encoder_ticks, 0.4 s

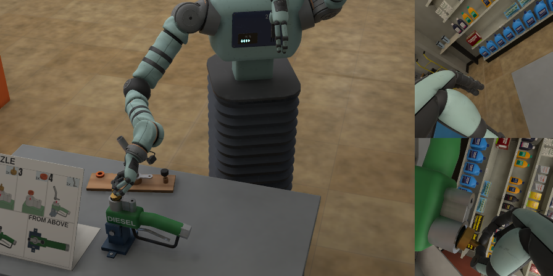R joints 24 42 -12 82 10 -66 16, 569 -516 203, 15 -79 -59, 99 15 5, 0, tips 15 32 91, 17 47 92, 5 38 53. L joints 137 41 -92 93 128 -93 107, 444 -24 583, 0 0 -100, -100 0 0, 81, tips 13 10 103, 18 -89 104, 3 -90 105. Torso joints 327. Base. Camera 1943 -380 1262, -83 9 -55, 11 99 -1
2319,2529,1911,2978,2157,1302,2233,0,15,32,91,17,47,92,5,38,53,3606,2520,1000,3105,3503,992,3266,81,13,10,103,18,-89,104,3,-90,105,327,0,0,2048

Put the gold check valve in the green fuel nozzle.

2308,2497,1858,2967,1926,1302,2300,0,16,42,85,17,37,86,5,38,53,3606,2520,1000,3106,3503,992,3266,81,13,10,103,18,-89,104,3,-90,105,327,0,0,2048
